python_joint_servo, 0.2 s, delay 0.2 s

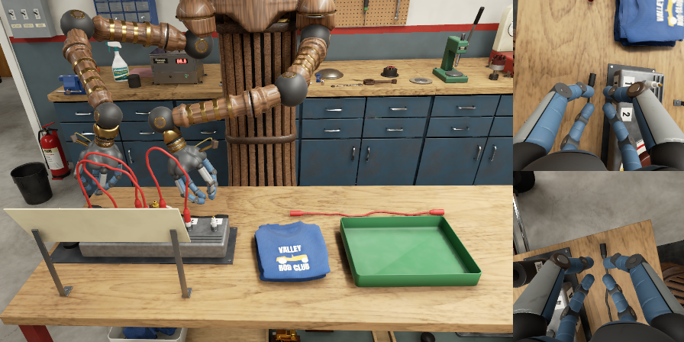R joints 67 107 -119 110 79 -72 -75, 610 -560 113, 0 -37 -93, -49 81 -32, 31, tips 0 -26 179, 25 0 179, 0 25 178, -25 0 179. L joints -11 83 -95 71 73 -106 -49, 666 -167 108, 13 41 -90, 61 69 40, 31, tips 0 26 179, 25 0 179, 0 -25 179, -25 0 178. Torso joints 358. Base. Camera 1666 50 787, -86 -4 -51, -3 100 -3
right.servo_j([1.174, 1.872, -2.071, 1.924, 1.378, -1.252, -1.306])
right.gripper.move(0.031)
right.move_thumb(0.000, -0.026, 0.179)
right.move_index(0.025, 0.000, 0.179)
right.move_middle(0.000, 0.025, 0.178)
right.move_ring(-0.025, 0.000, 0.179)
left.servo_j([-0.183, 1.443, -1.650, 1.230, 1.267, -1.849, -0.850])
left.gripper.move(0.031)
left.move_thumb(0.000, 0.026, 0.179)
left.move_index(0.025, 0.000, 0.179)
left.move_middle(0.000, -0.025, 0.179)
left.move_ring(-0.025, 0.000, 0.178)
torso.move(0.358)
base.move(0.000, 0.000, 0.000)

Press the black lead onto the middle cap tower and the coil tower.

right.servo_j([1.073, 1.831, -2.157, 1.898, 1.308, -1.339, -1.325])
right.move_index(0.026, 0.000, 0.179)
right.move_middle(0.001, 0.025, 0.178)
right.move_ring(-0.025, -0.001, 0.179)
left.servo_j([-0.240, 1.417, -1.688, 1.121, 1.288, -1.875, -1.076])
left.gripper.move(0.032)
left.move_index(0.026, 0.000, 0.179)
